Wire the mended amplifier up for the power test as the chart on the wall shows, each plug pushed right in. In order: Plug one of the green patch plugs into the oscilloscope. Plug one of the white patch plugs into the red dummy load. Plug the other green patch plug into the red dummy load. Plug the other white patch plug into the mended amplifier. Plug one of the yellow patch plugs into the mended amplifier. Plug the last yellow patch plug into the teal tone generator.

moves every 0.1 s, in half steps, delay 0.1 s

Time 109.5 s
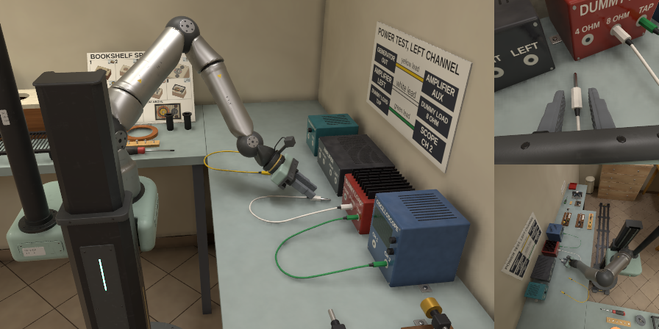C528 R547666515579558480476499403029e452561560

R504510500
hold
hold
R500500500502500501471
hold
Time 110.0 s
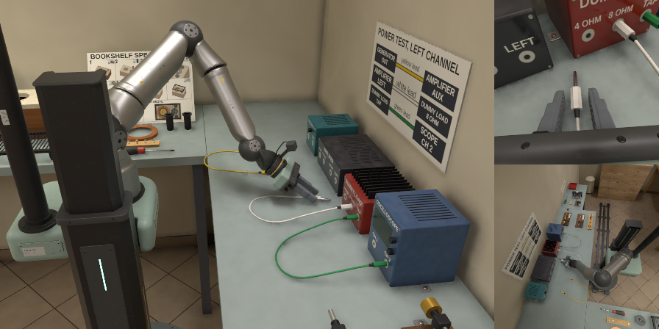C528 R548668515579558480476500403027e455564561

R500500500500500500500
hold
hold
hold
R500488500
R499474502500498500500
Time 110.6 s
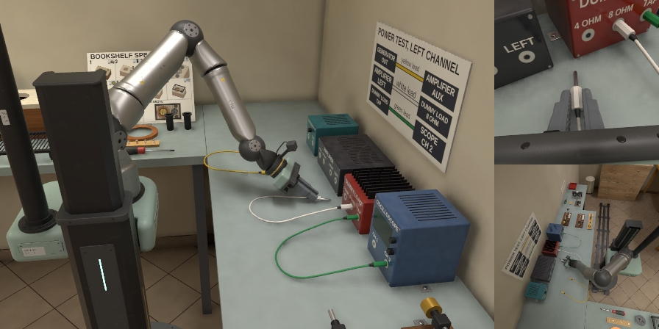C528 R548668515579558480476500403014e455564560

R497468512500488500500
R498470521500478500500
R499480523500470500500
R498490527500468500500e519470462
R495496528500468500500e518476466
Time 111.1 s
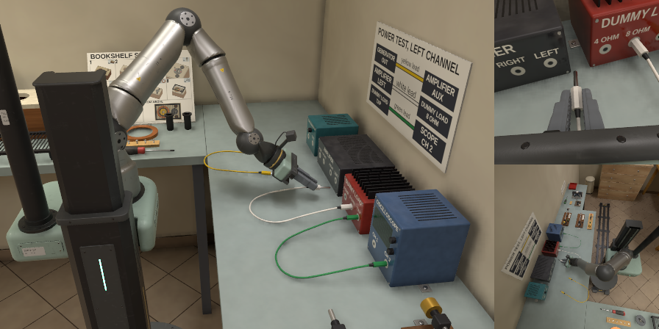C528 R547661519581558495494500400014e454555555

R498496527500472500500e516484472
R508498518500482500500
R515498510500490500500
R511500504
hold
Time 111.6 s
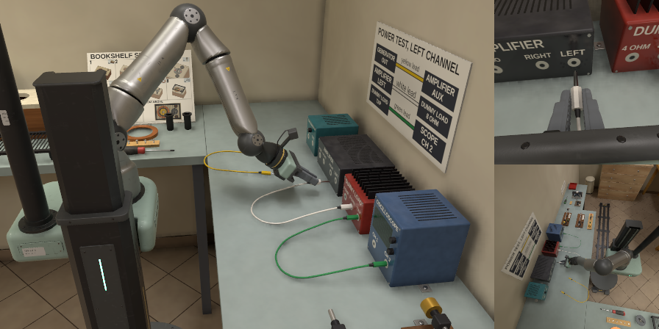C528 R549660525581558510512500401014e459551548

R500500500
hold
R502500501
R508500501
R516500502
R518498503
R518498503
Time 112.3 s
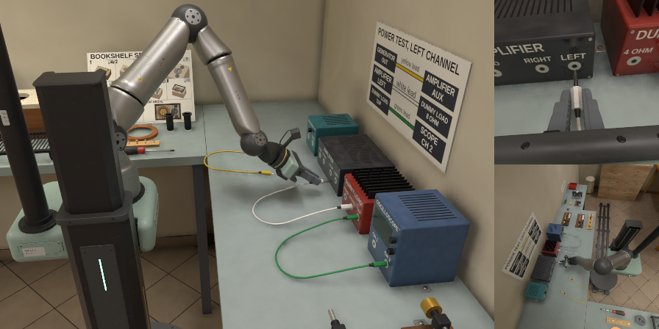C528 R551660525581558510512499401014e460552548

R518500503
R521500502
R523500503
R525500501
R527500502
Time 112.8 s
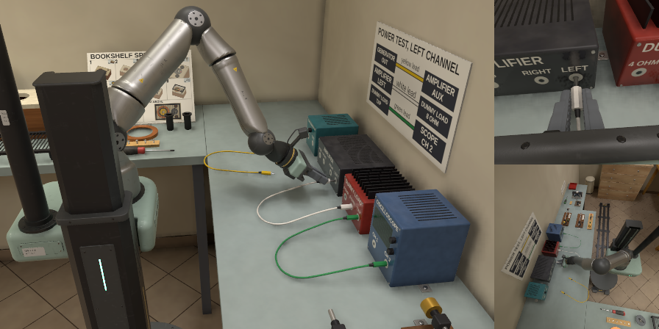C528 R556660526581558510512500401014e462553547

R525498503
R529498503
R527498502501500496500
hold
hold
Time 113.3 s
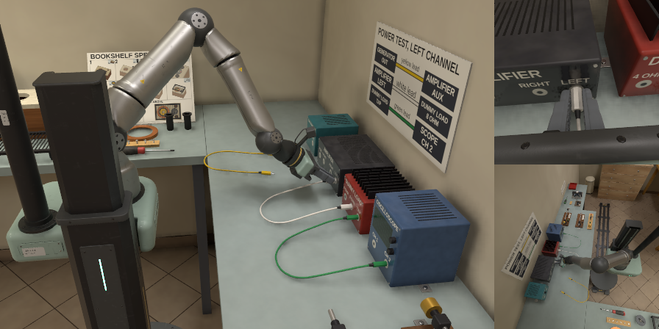C528 R560660526580559510512500401014e464554546

R508498501
R504500501
R500500500
R496500499
hold
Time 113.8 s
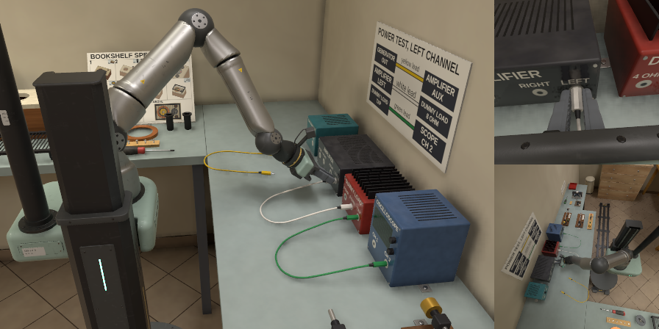C528 R560660526581558510512500401014e464554546

hold
R496500499500500500514
hold
hold
hold
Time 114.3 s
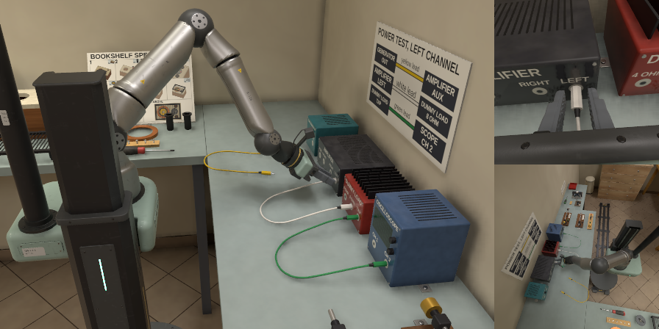C528 R560660526581558510512500401028e464554547

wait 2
R491492501
R478484500500500500505e486476492
R461474500e470464494
R447468505500504500503e449462503
R431476527499508502500
R425490543499512502500
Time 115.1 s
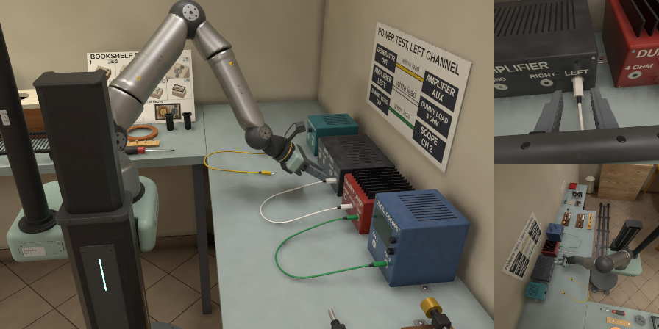C528 R552654527581558509511500401034e457548546

R422498551499516502500
R421502553500518500503
R420502554500518500500
R421502557499516502500
R422502555499516502500
